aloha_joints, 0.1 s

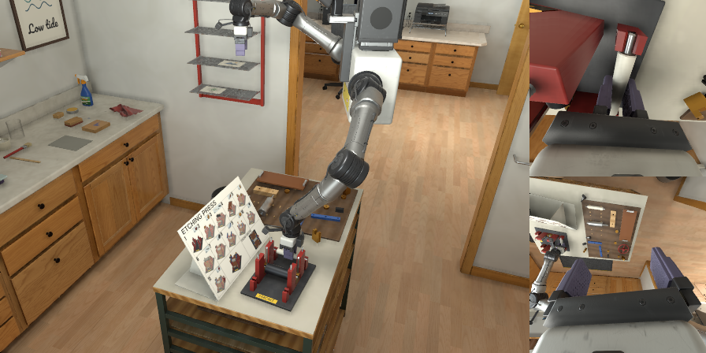R joints 122 21 -99 79 -62 98 -123, 544 -87 699, 0 0 -100, 0 -100 0, 94. L joints 37 69 -94 91 62 -38 13, 308 484 59, 0 0 -100, -38 -92 0, 19. Torso joints 747. Base. Camera 345 1841 1195, 4 -86 -50, -100 -5 1
[0.647, 1.210, -1.636, 1.584, 1.088, -0.670, 0.229, 0.20, 2.125, 0.371, -1.732, 1.379, -1.074, 1.716, -2.139, 1.00, 0.747, 0.000, 0.000, 0.000]

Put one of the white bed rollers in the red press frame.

[0.643, 1.204, -1.636, 1.575, 1.087, -0.664, 0.230, 0.00, 2.125, 0.372, -1.732, 1.379, -1.074, 1.716, -2.139, 1.00, 0.747, 0.000, 0.000, 0.000]
